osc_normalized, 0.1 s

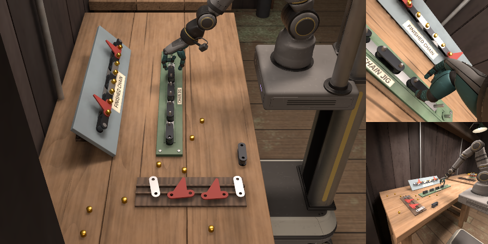R 476 28 67, 2 0 -100, 100 2 2, 21, tips 13 16 104, 13 63 105, 5 36 62. Base. Camera 448 1321 984, 0 -74 -67, -100 0 0

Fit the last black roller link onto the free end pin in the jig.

[0.001, 0.007, 0.008, 0.000, 0.000, 0.000, 0.47, 0.000, 0.000, 0.000, 0.000, 0.000, 0.000, 0.000, 0.000, 0.000, 0.000, 0.000, 0.000]
